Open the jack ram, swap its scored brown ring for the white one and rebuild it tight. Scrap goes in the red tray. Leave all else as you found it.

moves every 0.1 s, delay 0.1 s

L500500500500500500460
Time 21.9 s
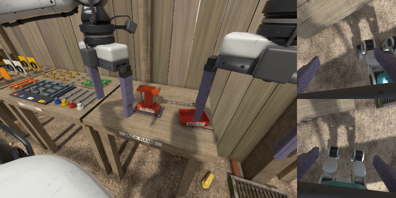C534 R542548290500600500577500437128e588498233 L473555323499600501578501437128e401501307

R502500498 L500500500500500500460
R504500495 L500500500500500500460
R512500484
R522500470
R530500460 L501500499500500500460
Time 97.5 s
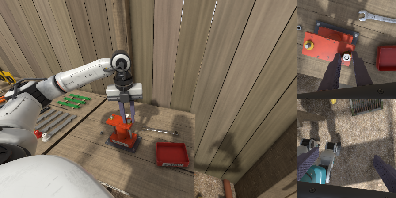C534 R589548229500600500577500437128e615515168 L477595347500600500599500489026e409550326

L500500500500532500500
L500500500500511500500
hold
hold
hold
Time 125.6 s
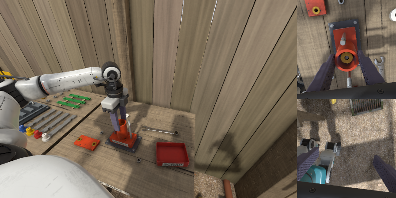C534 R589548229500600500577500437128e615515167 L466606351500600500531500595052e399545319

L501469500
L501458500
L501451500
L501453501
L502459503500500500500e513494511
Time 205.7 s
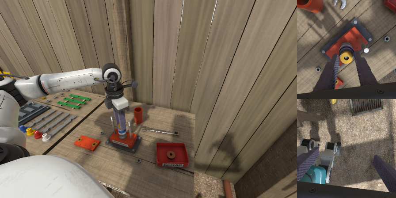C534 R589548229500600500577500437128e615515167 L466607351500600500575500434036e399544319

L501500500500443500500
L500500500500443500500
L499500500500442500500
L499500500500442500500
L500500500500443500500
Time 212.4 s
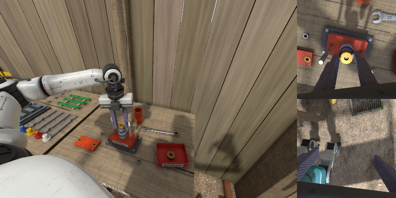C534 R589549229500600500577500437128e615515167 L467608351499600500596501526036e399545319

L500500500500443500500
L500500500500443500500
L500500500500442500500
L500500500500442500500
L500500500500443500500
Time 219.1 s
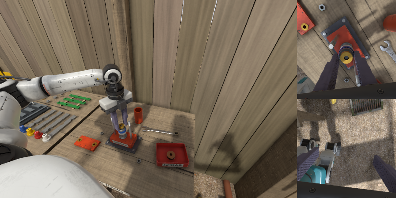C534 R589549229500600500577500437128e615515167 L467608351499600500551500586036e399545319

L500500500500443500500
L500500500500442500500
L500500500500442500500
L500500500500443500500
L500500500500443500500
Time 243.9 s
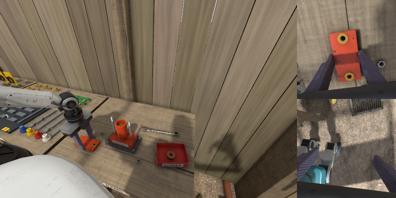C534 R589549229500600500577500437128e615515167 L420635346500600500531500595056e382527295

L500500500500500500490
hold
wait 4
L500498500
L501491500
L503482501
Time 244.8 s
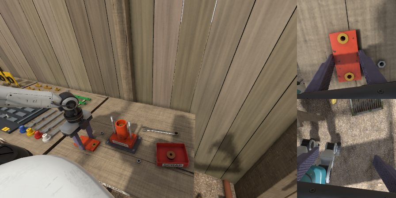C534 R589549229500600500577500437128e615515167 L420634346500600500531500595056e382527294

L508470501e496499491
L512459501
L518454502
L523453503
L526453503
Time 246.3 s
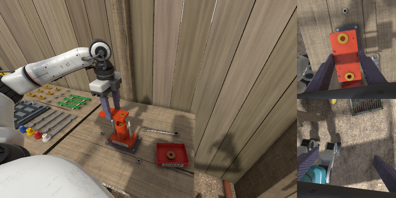C534 R589549229500600500577500437128e615515167 L464589350499600500532500595056e400544320

L506505501
L501502500
hold
L500498499
hold
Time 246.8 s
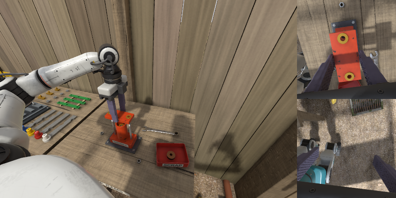C534 R589549229500600500577500437128e615515167 L467591351500600500532500595056e401544321

hold
L500498500500501500500
L500499500
L500500500
L500502499
L500503499
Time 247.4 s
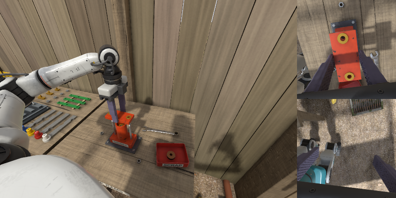C534 R589549229500600500577500437128e615515167 L467593351500600500533500595056e401545321

L500503500
L500503500
L500503499
L500504500
L500503500
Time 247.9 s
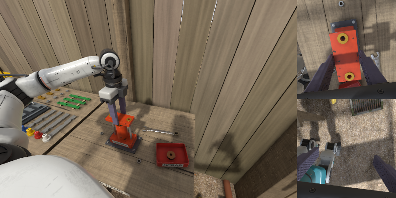C534 R589549229500600500577500437128e615515167 L467596351500600500533500595056e400545320

L500503500
L500503500
L500503500
L500503500
L500503500
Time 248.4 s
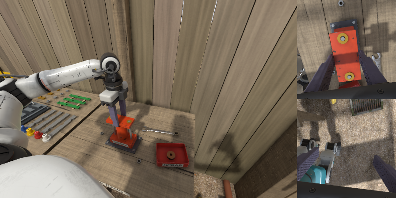C534 R589549229500600500577500437128e615515167 L466599351500600500532500595056e400545320

L501503499
L501504499500501500520
L500503500
L500500500500500500500
hold
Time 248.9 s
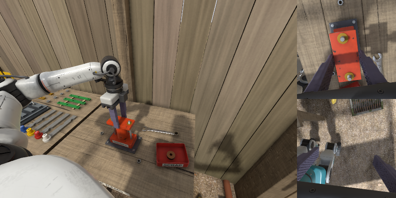C534 R589549229500600500577500437128e615515167 L467601351500600501533500594062e399545320

hold
hold
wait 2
L500499500
L500496500500500500460
L499486500500500500460
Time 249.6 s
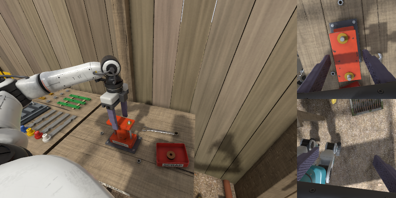C534 R589549229500600500577500437128e615515167 L467600351500600500533500594076e400545320

L497477501500499500460
L490474504500496500500
L480478507499493500469
L466492512499489500500
L457508516500486500500
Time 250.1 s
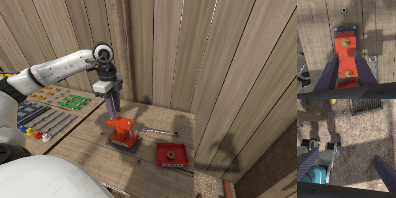C534 R589549229500600500577500437128e615515167 L457590354500600500522500597030e395541316

L458524515500486500500
L465537513500488500500e484488481
L472547510501491501500
L477551509501492500500
L479552507500493500500
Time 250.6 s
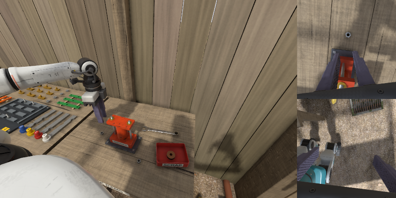C534 R589549229500600500577500437128e615515167 L438614361500600499500501600030e388534307

L482548507501494500500
L488536505501496500500
L493523502
L497512500
L499504500
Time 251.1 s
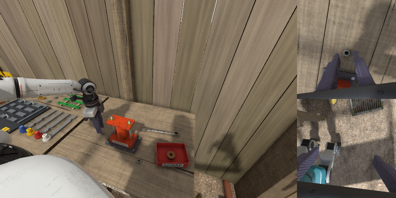C534 R589549229500600500577500437128e615515167 L433628363500600500495500600030e389535308

L500500500500499500500
hold
hold
hold
L501503500500502501500
L501507500501503501500
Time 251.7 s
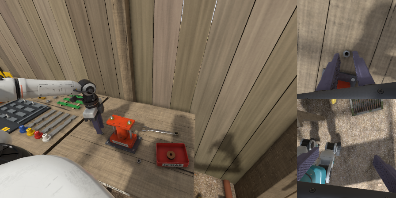C534 R589549229500600500577500437128e615515167 L433629363500600500494500600030e389535309

L500513500500503500500
L500516500500503500500
L500512500
L500506500500500500470
hold
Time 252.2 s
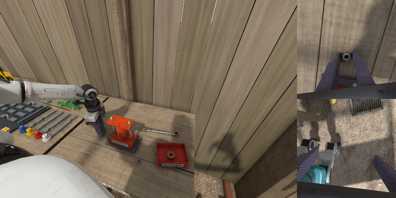C534 R589549229500600500577500437128e615515167 L433635363499600500499500600030e390537310

L500501500
hold
hold
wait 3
L500499500
L500498500
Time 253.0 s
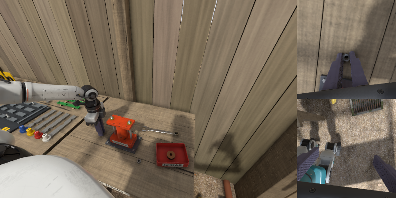C534 R589549229500600500577500437128e615515167 L433635363499600500499500600016e390537310

L501491500500498500500
L502483500500495500500
L503474499500487500500
L505467498500477500500
L509465497500464500500
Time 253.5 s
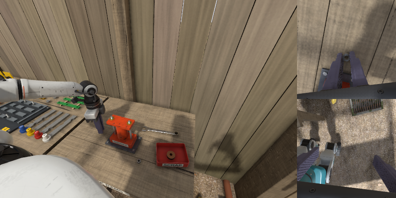C534 R589549229500600500577500437128e615515167 L434626362499600500483500599016e388534308

L511465496500454500500
L512465495500448500500
L512466495500445500500
L513467495499444500500
L514468495499445500500e502507505
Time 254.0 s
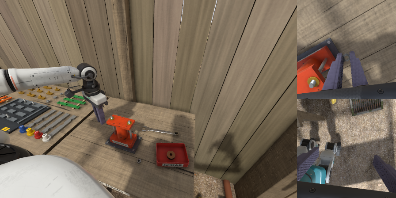C534 R589549229500600500577500437128e615515167 L440606360499600501411499545016e388533307

L513472496500445500500e504508506
L512476496500444500500
L513482495499444500500
L513487495499444500500
L513490495500444500500
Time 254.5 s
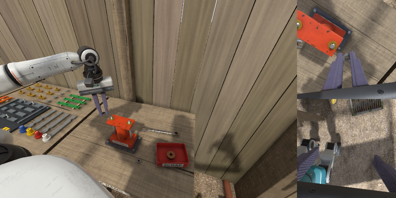C534 R589549229500600500577500437128e615515167 L448592357500600500424500435016e391537311

L513492495500445500500
L512493495500446500500
L511495496499449500500
L509500497499459500500
L507506497500470500500
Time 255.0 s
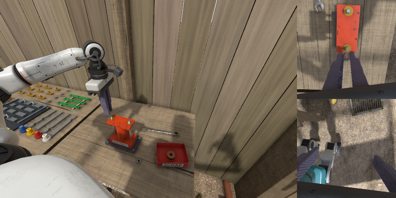C534 R589549229500600500577500437128e615515167 L454589355500600500503500400016e394539315

L504508498500482500500
L501507499500492500500
L500504500500497500500
L500502500
hold
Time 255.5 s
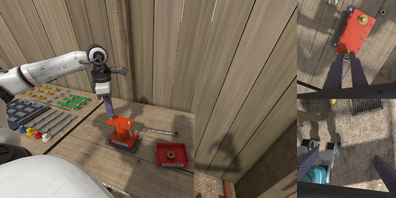C534 R589548229500600500577500437128e615515167 L456592354500600500527500404016e394540315

hold
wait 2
L499501500
L499503500
L500505500
L500505500
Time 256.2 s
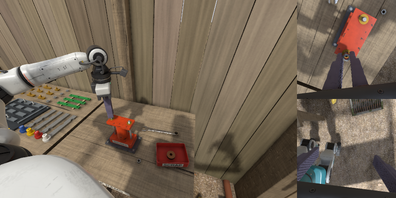C534 R589549229500600500577500437128e615515167 L456594354500600500527500404016e394539314

L500505500
L500505500
L500504500
hold
hold
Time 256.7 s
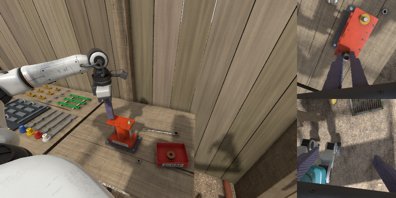C534 R589549229500600500577500437128e615515167 L456595354500600500527500404016e393539314

L500501500500523500500
L501501500500546500500
L501501500500553500500
L501501500500554500500
L501501500500555500500
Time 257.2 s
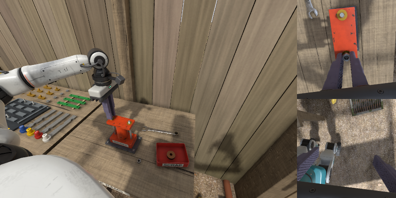C534 R589549229500600500577500437128e615515167 L456595354500600500453500412016e394539314

L501501500500555500500
L501501500500554499500
L501501500500554499500
L500501500500554500500
L501501500500554500500
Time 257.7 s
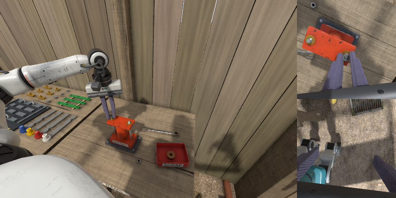C534 R589549229500600500577500437128e615515167 L456595354499600500400499506016e394540314

L501501500500554499500
L500501500500555499500
L500501500500555500500
L500501500500554500500
L500501500500554499500
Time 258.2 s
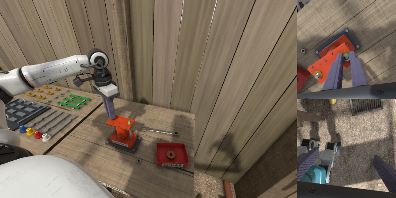C534 R589549229500600500577500437128e615515167 L456596354500600500446500584016e393539314

L500501500500554500500
L500501500500554500500
L500501500499554500500
L500501500500554500500
L500501500500554499500
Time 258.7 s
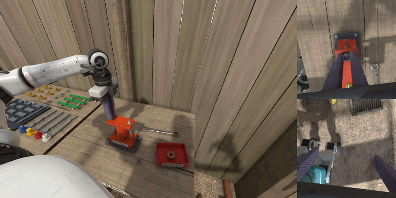C534 R589549229500600500577500437128e615515167 L456596354500600500546500589016e393539314

L500501500500554500500
L500501500500554500500
L500501500500554500500
L500501500500554500500
L500501500500555500500
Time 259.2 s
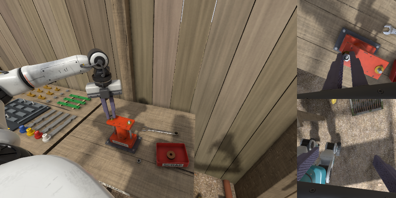C534 R589549229500600500577500437128e615515167 L456596354500600500600500506016e393539314

L500501500500555500500
L501501500500554500500
L501501500500550500510
L501501500500531500500
L501501500500511500500
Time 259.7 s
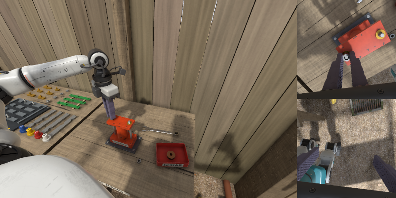C534 R589548229500600500577500437128e615515167 L456596354499600500567501426024e394539314

hold
L499499500500495500500
L499499500500475500500
L500499500500454500500
L500499500500445500500
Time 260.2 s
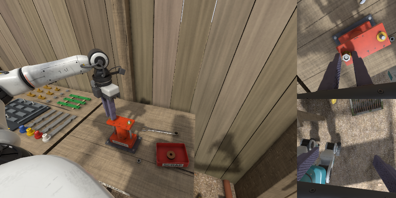C534 R589548229500600500577500437128e615515167 L456596354499600500588501453026e393539314

L500500500500444500500
L500500500500443500500
L500500501500443500500
L500500500500443500500
L500500500500443500500
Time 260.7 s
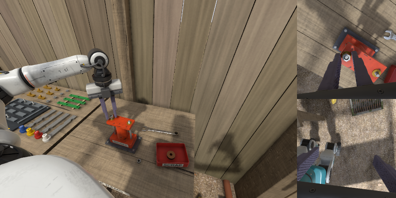C534 R589548229500600500577500437128e615515167 L456596354500600500582500557026e393539314

L500500500500444500500
L500500500500444500500
L501500500500443500500
L500500500500443500500
L500500500500443500500
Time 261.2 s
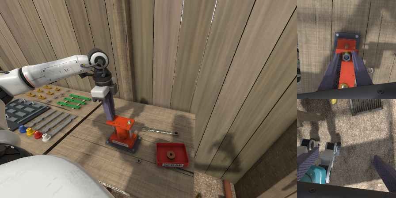C534 R589549229500600500577500437128e615515167 L456596354500600500488500599026e393539314

L500500500500443500500
L500500500500444500500
L500500500500444500500
L500500500500443500500
L500500500500443501500
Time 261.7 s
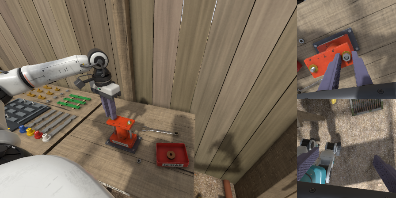C534 R589549229500600500577500437128e615515167 L456596354500600500406500535026e393539314

L500500500500443501500
L500500500500443500500
L500500500500444500500
L500500500500444500500
L500500500500443500500
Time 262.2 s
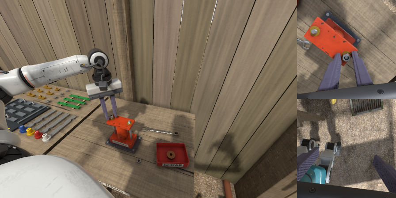C534 R589549229500600500577500437128e615515167 L456596354500600500426500433026e393539314

L500500500500447500474
L500500500500467500500
hold
hold
hold
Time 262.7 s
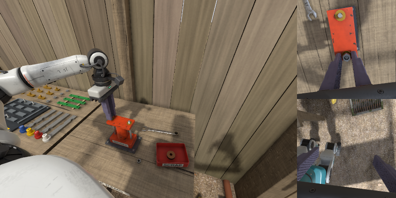C534 R589549229500600500577500437128e615515167 L456596354500600500468500405016e393539314

hold
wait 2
L500500500500524500500
L501500500500548500500
L501500501500556500500
L501500501500557500500
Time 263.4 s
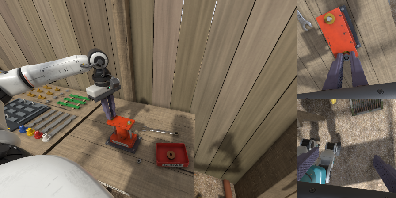C534 R589548229500600500577500437128e615515167 L456596354500600500428500430016e394539314

L501500501500557500500
L501500501500556499500
L501500501500556499500
L501500501500557499500
L501500501500557499500
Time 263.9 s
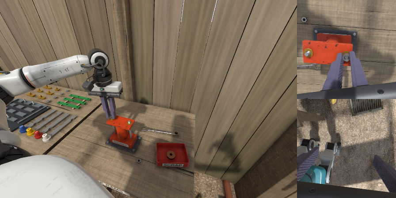C534 R589548229500600500577500437128e615515167 L456596354499600500405499531016e394540315

L501500501500557499500
L501500501500557499500
L501500501500556499500
L501500501500556499500
L501500500500557499500
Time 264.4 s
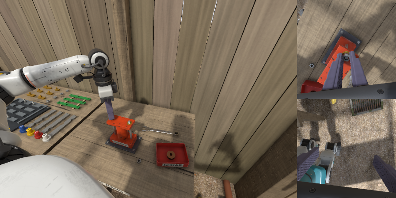C534 R589548229500600500577500437128e615515167 L456596354499600500484500599016e394540315

L501500500500557499500
L501500500500557499500
L501500500500557499500
L501500500499557499500
L501500500499557499500
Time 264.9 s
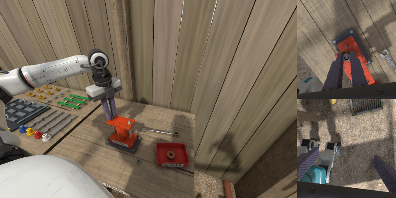C534 R589548229500600500577500437128e615515167 L456596354499600500580500560016e394539314

L501500500500556499500
L501500500500556500500
L501500500500557500500
L501500500500557499500
L501500500500553499510
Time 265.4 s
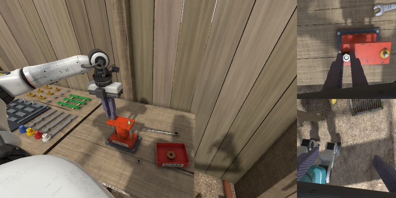C534 R589548229500600500577500437128e615515167 L456596354499600500590501456016e394540315

L501500500500533499500
hold
hold
hold
hold
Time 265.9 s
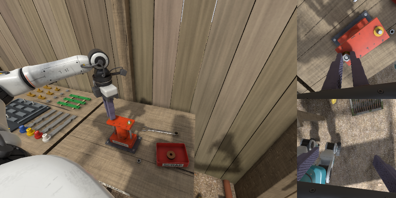C534 R589549229500600500577500437128e615515167 L456596354500600500566500425026e394540314

L499500500500496500500
L499500500500476500500
L500500500500454500500
L500500500500445500500
L500500500500444500500
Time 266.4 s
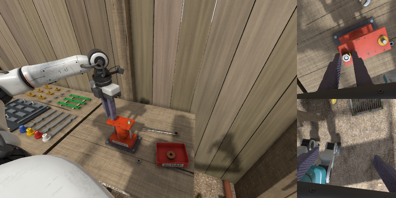C534 R589549229500600500577500437128e615515167 L456596354500600500593500463026e393539314

L500500500500443500500
L500500500499443501500
L500500500499443500500
L500500501500443500500
L500500500500444500500
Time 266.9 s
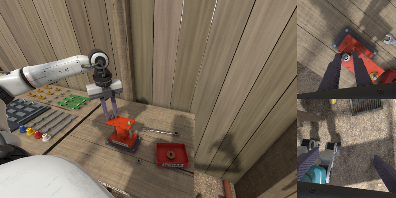C534 R589549229500600500577500437128e615515167 L456596354500600500575500566026e394540314

L501500500500444500500
L500500500500443501500
L500500500500443500500
L500500500500443500500
L500500500500443500500
